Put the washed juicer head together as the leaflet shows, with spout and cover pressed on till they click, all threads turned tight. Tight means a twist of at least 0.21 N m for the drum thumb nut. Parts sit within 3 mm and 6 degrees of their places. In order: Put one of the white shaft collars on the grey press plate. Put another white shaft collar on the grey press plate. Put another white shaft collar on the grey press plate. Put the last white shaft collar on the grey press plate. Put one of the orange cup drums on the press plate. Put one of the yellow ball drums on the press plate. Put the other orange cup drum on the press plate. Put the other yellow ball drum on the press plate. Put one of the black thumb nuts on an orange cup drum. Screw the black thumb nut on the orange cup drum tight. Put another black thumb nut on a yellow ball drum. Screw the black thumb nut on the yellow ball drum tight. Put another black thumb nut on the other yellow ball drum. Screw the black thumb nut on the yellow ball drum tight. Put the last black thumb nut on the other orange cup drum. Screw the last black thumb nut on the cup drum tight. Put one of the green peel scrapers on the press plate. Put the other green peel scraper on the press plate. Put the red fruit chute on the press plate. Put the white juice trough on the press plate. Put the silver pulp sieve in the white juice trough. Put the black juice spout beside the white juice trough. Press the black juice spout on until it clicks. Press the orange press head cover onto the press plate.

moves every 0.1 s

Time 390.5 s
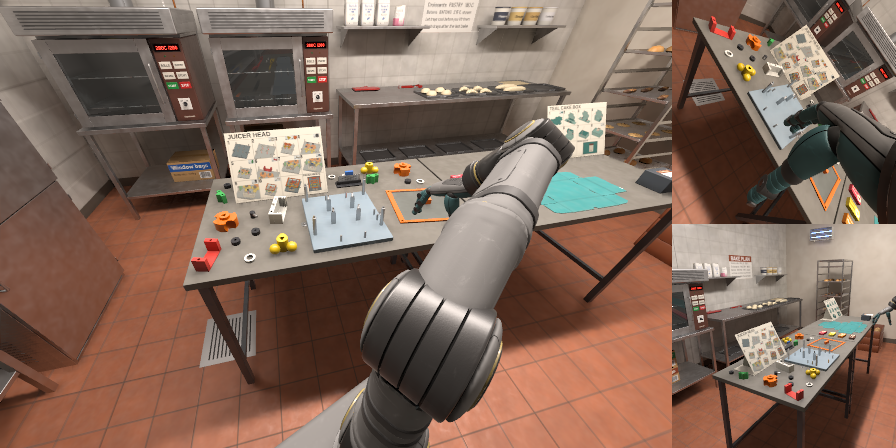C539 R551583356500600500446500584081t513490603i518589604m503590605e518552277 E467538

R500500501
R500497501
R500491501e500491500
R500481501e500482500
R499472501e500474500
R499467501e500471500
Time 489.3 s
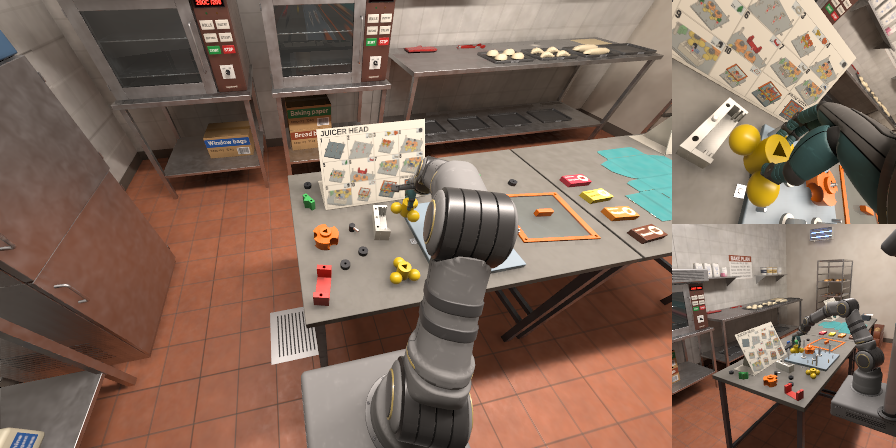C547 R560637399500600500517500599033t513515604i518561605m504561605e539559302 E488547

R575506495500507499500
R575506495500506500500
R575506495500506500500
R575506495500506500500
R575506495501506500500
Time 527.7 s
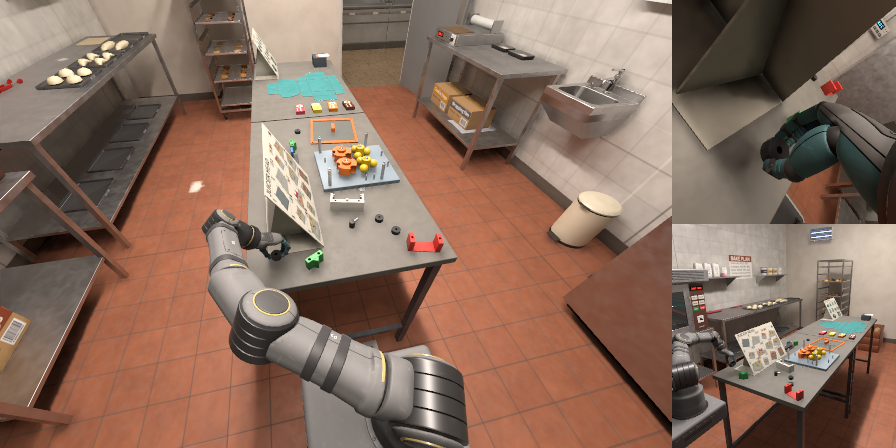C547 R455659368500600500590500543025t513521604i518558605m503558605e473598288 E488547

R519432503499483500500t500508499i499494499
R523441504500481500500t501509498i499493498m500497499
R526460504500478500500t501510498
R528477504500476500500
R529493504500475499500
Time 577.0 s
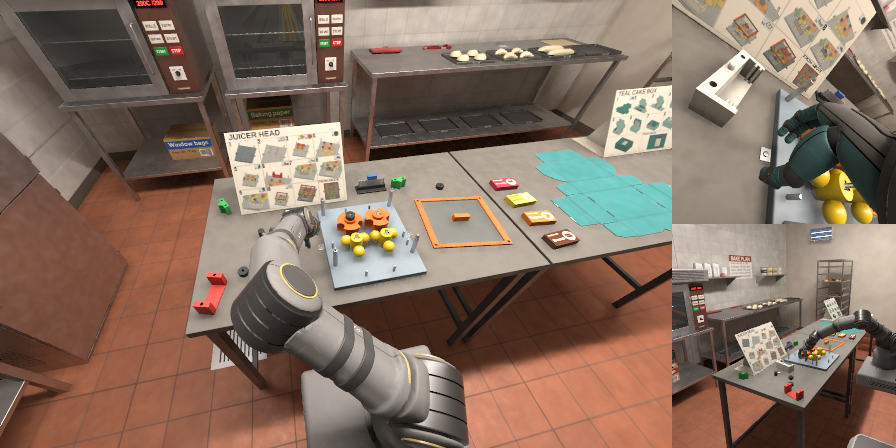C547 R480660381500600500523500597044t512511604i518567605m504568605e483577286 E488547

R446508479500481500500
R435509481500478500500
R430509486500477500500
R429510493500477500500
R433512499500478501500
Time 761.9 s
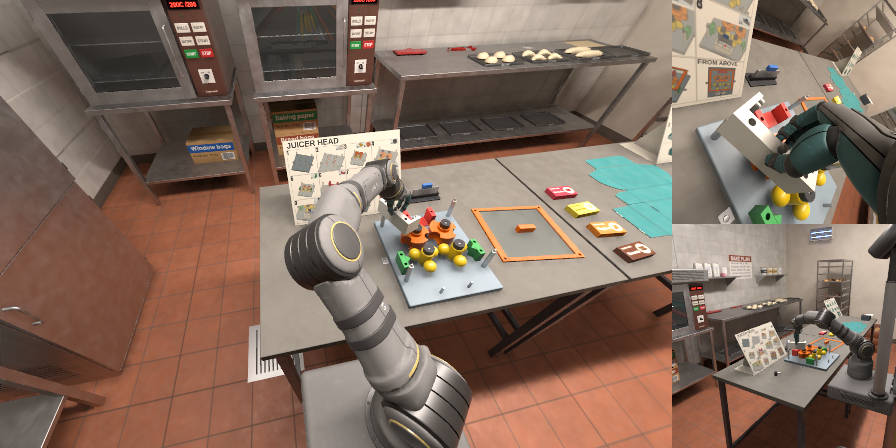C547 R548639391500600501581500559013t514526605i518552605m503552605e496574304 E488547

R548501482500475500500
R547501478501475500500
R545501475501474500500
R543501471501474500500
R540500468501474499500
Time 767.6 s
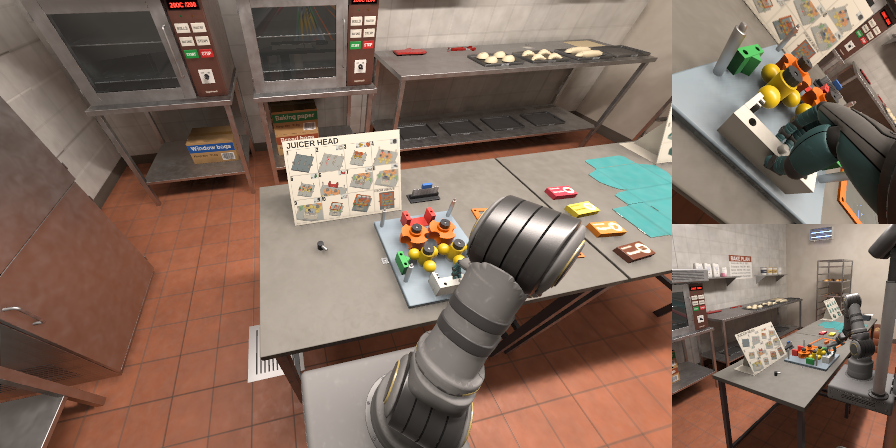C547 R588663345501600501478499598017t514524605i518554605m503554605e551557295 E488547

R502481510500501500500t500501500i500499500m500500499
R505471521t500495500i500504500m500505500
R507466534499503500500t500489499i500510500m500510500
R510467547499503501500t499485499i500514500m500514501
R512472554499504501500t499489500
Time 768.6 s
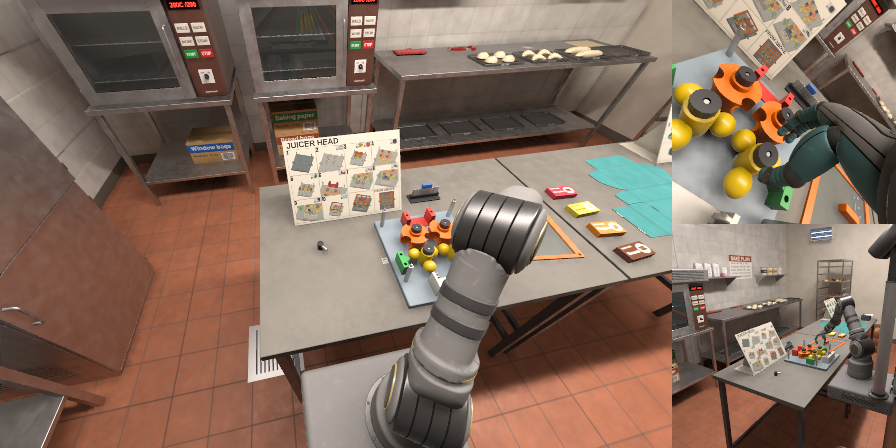C547 R594649373500600500484500599046t512510604i518568605m503569606e550562303 E488547

Ri499501500
R500503503
hold
hold
hold
R500507500t500504500i500498500m500498500
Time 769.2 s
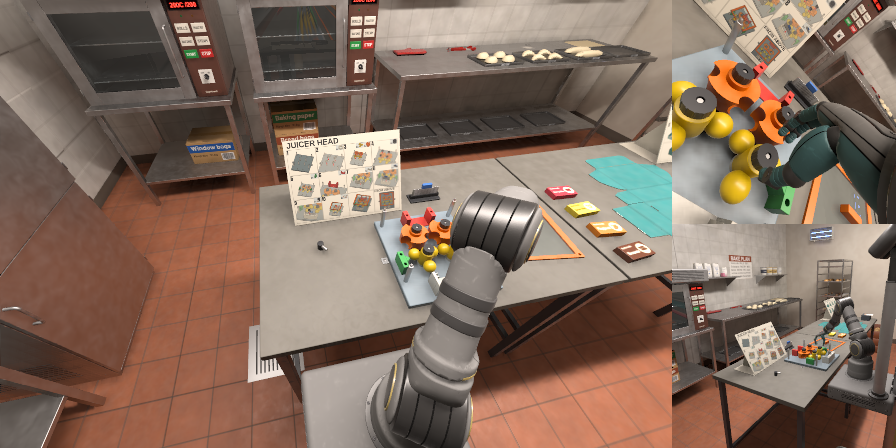C547 R594651374500600499485500599046t512510604i517569605m503569606e551564305 E488547

R500513499t501512499i500492499m500496499
R500517499t500505500i500495500m500495500
R500517500t500507500i500492500m500491500
R500512500t500508500i500490500m500488500
Rt501510498i500493499m500497499
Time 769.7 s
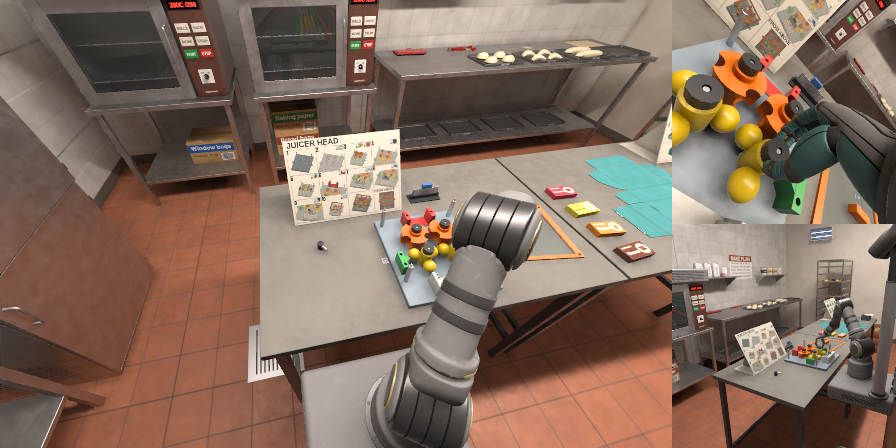C547 R594656374499600500485500599026t513519604i517558605m503558605e552565307 E488547

Rt502521494i500488497m500497498
Rt503530488i500483493m501495496
Rt503528489
Rt503529489i499480493m500491498
Rm500492498
R499501501501502499500t504529488
R499501501501513499500
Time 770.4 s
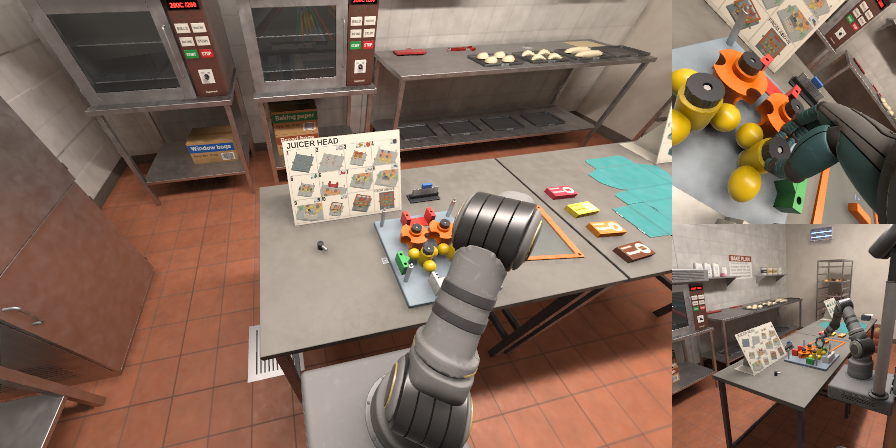C547 R595656374500600500486500599023t512522604i518557605m503557604e552565307 E488547

R499501502500527500500
R500501502500538500500
R500501502500544500500
R501501502500546500500
R501502501500547500500t512530488
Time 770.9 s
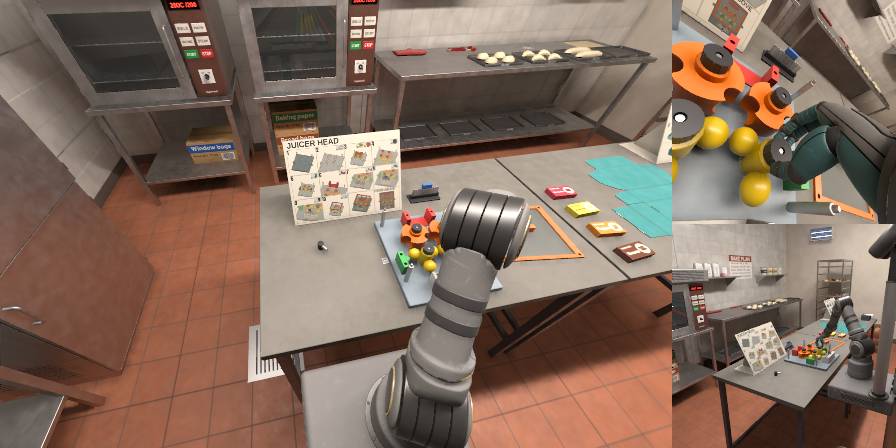C547 R594656374500600500530500595021t503523603i519555605m504558604e546562305 E488547

R502502501500547500500t516530488i498483494m500491497
R503502500500548499500t520529488m500490497e430526532
R504501499500548499500
R505500499500546498500
R506499498500535498500t510528489i497487495m499488497
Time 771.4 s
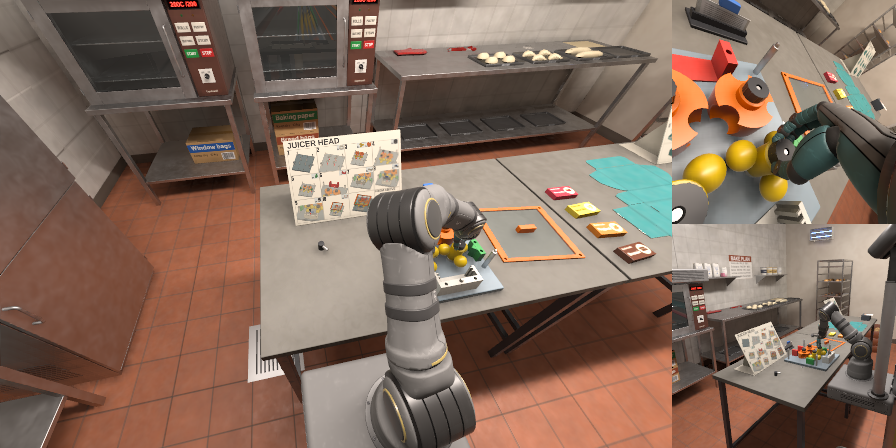C547 R594657375498600500579501562019t509525603i520550603m505562605e523571315 E488547

R506499497500522498500t507529488i497486495m499485497
hold
Rt499520490m500486496
Ri499490496m500485496
Rt498518492i499491496m499486496
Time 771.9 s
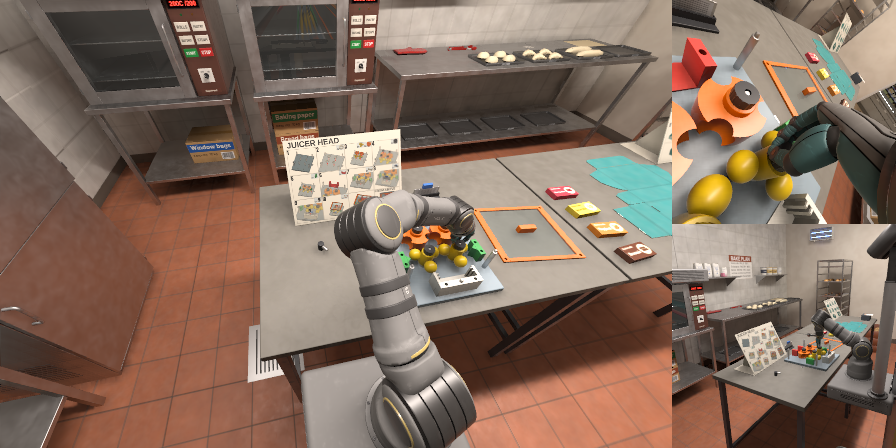C548 R594657376500600501588500547005t518534601i518545603m505560605e514579318 E488547

Rt498514494i499494497m499487497
R506499492t497509497i499497499m499489498
Rt496503499i499501500m500491498
R505500493t495500500i499503501m499492498
R503500495t495499500i499504501m499493498
R502500497t495498500i500504501m499494498
R501500498t497499501i500503501m500495499
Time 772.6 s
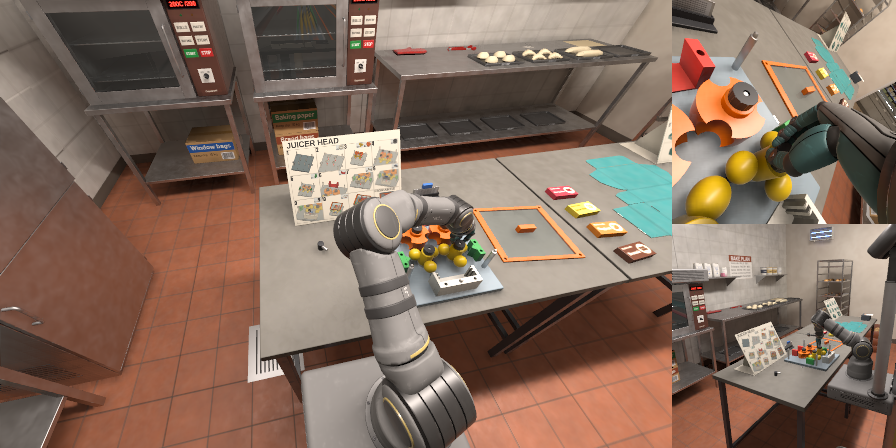C547 R594657376500600501589500546010t517531603i518547604m503560606e513579318 E488547

Rt499500500i500501500m500498500
Rt500501500i500499500m500501500
Rt500500499i500500499m500501500
Rt500498500i500501500m500502500
R501500498t500497500i500503500m500502500
Rt499491501i500509501m500505499
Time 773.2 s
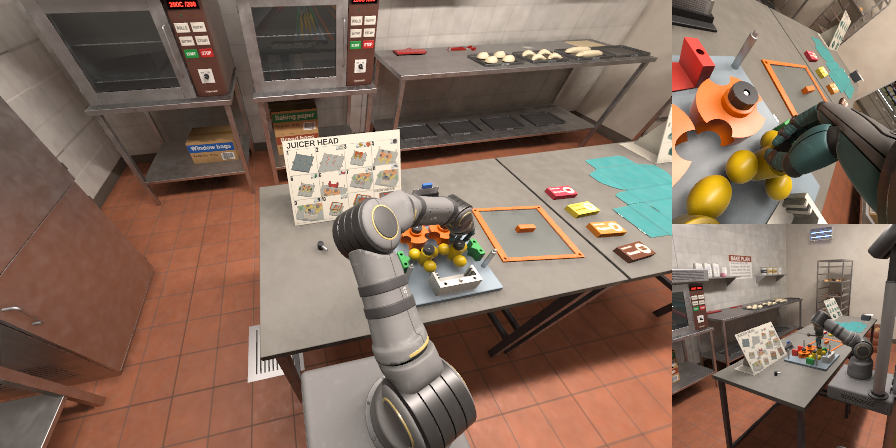C547 R593657376500600500589500546014t518529603i518549603m503563606e513580319 E488547

Rt496483501i500518501m500509499
Rt496482501i500525501m500510499
Rt496487501i499519500m500505499
Ri499507501m500500499
Rt498497501i500499501m500498500
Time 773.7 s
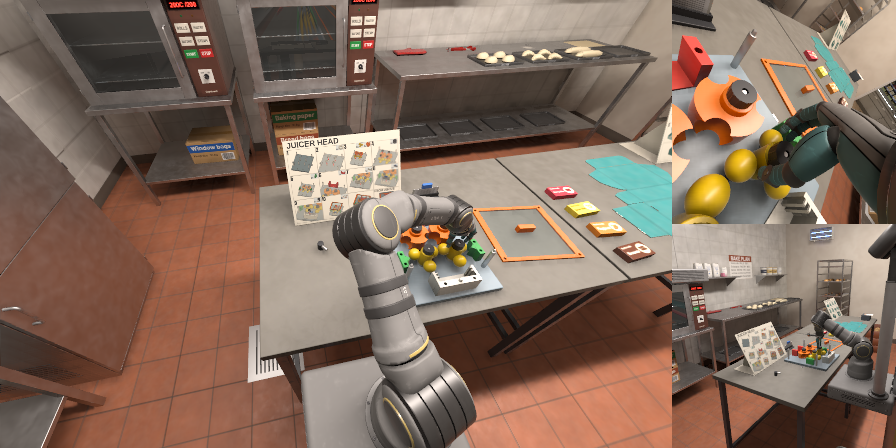C547 R593657376500600500589500545049t514510604i518573605m503571605e513580319 E488547

R500498500t499498500
R500491500500499500500i500497500
R501485500500496500500
R501485500500490500500
R501489499500483500500
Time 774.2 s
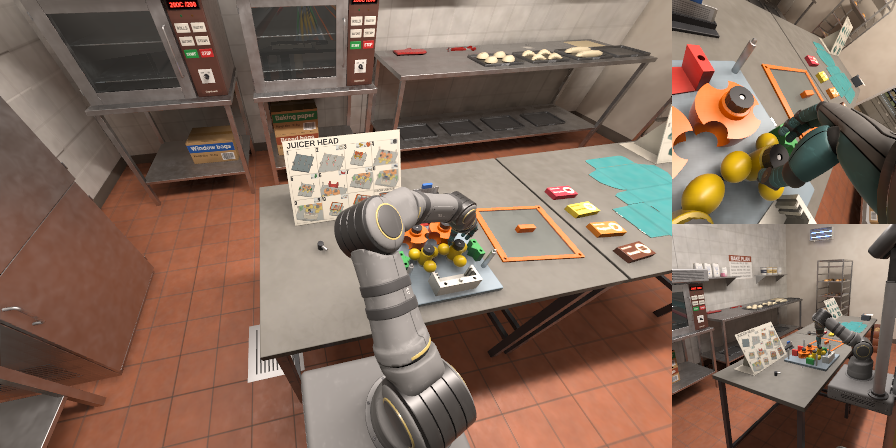C547 R594653376500600500586500551048t513509604i518569605m503570605e513577318 E488547

R501494498500478500500
R501497498500476500500
R501497499500475500500e539471480
R501498499500475500500
R501497500500474500500
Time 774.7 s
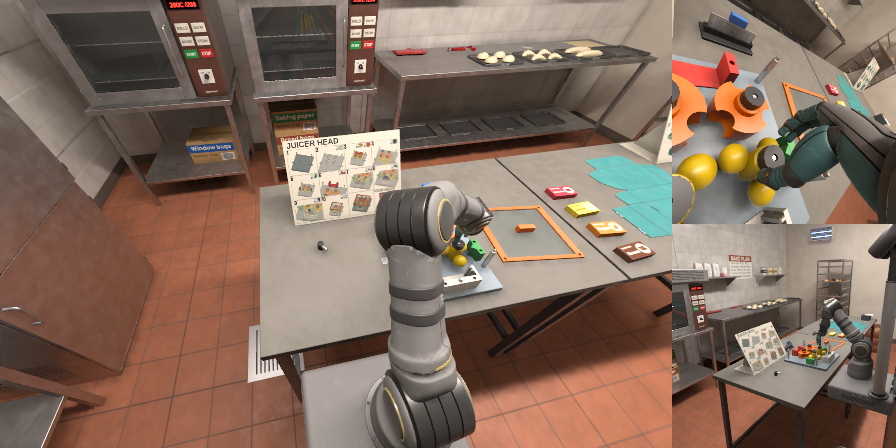C547 R594652375500600500566500575048t513509604i518569605m503570605e527565311 E488547

R501497499500474500500
R502497499500474500500
R501497499501474500500
R501498499501474500500
R501497499501474500500
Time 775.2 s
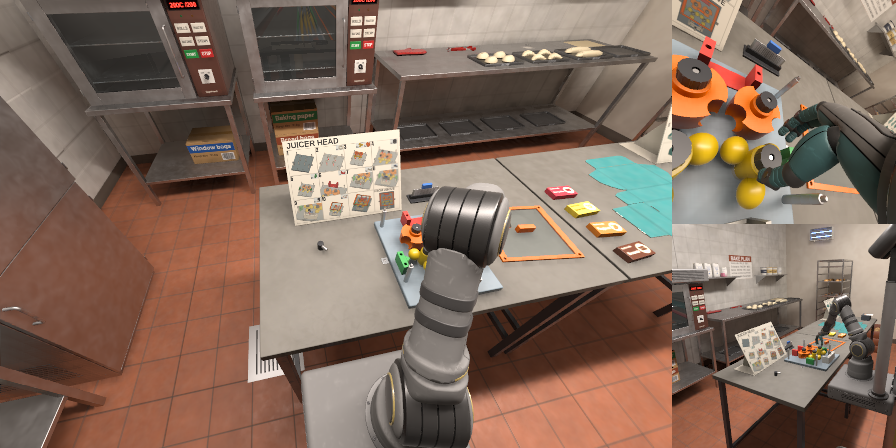C547 R594651375500600500536500593048t513509604i518569605m503570605e540561305 E488547

R501498499500475500500
R501498499500475500500
R501499499500475500500
R501499499500475500500
R501499499500475500500
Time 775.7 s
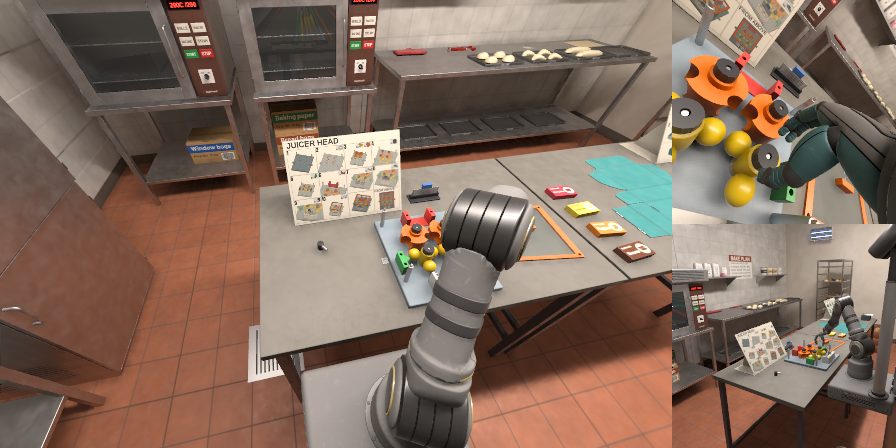C547 R594651374500600500503500600048t513509604i518569605m503570605e547562304 E488547

R501499499500477500500e510508507
R501499499500484500500
hold
hold
hold
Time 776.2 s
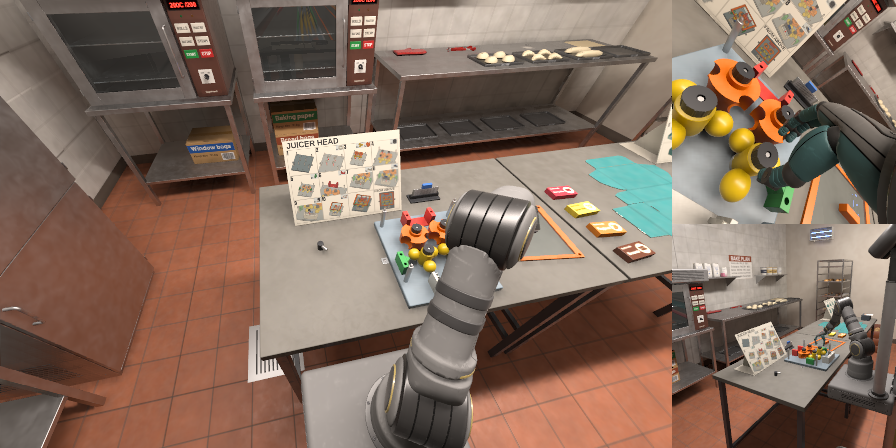C547 R595651374500600500485500599048t513509604i518569605m503570605e549564306 E488547

hold
R493490501
R485482502t500503500i500497500m500497500
R467481506500499500500t500509500i500492500m500492500
R450486511t500502500i500499500m500499500
R436492517t500507500i500496500m500498500
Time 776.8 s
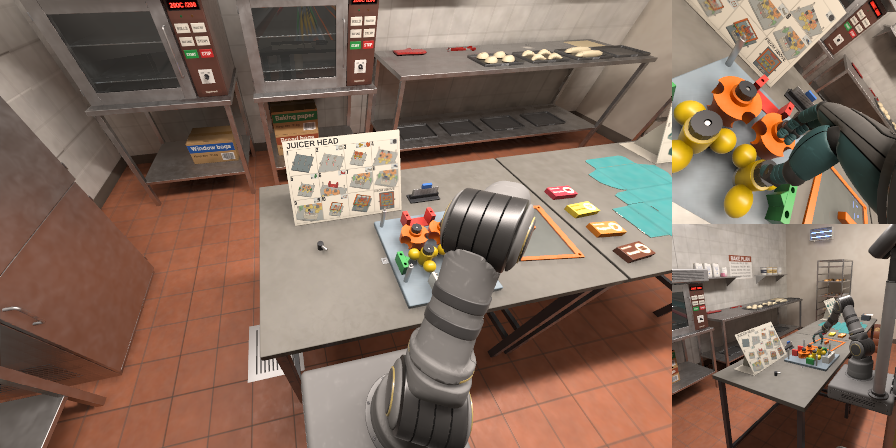C547 R587646376500600500485500599038t513514604i518564605m503565605e545560303 E488547

R429496520500499501500t500503500i500496500m500496500
R426498522t500504500
R426498523500499500500t500504500i500496500m500495500
R425498524500498500500m500499500
R426498524t500508499i500494499m500498499
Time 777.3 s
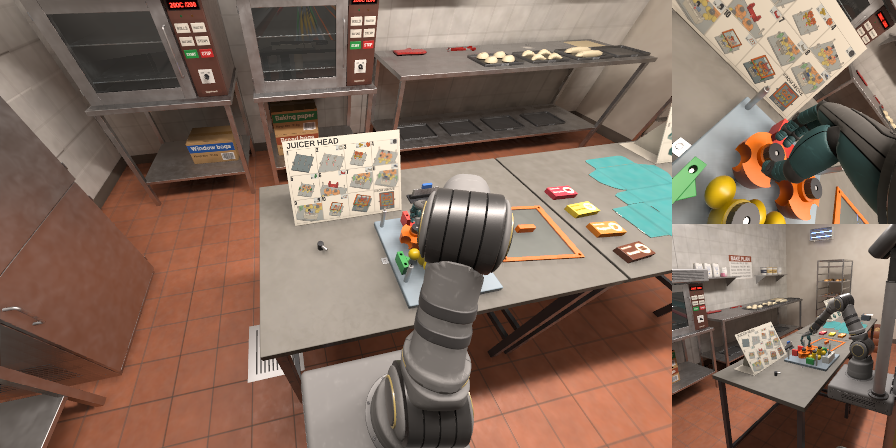C547 R559645384500600500483500599029t513519604i518560605m503561605e535557299 E488547

R426498525t499500500i500499500m500499500
R426498525t500504499i500496499m500497499
R426498525t500498500i500502500m500499500
R426498525501499500500
R427498525e463513510
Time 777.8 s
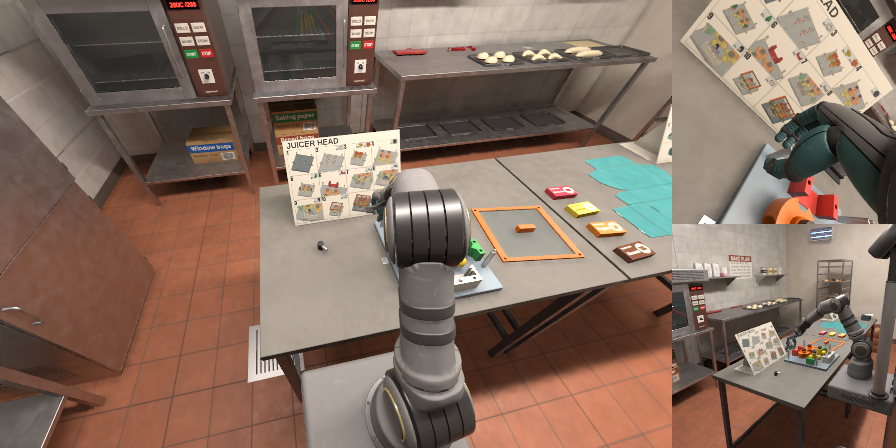C547 R530644394500600500482500598025t513521604i518558605m503559605e525559301 E488547

R429497525501498501500e462516510
R438498521e466517509
R450498517500499500500e473515507
R468499510e483510505
Re491505502
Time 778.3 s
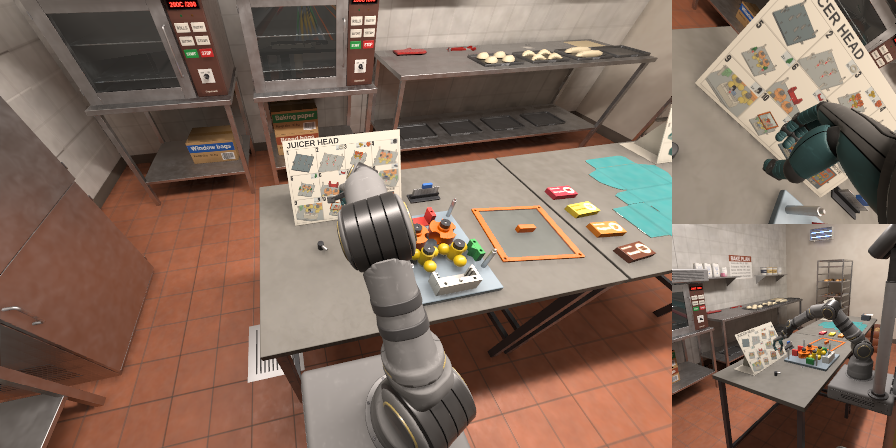C547 R507643401500600500481500598026t513520604i518559605m503559605e513564305 E488547

hold
hold
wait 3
R502499501
hold
hold
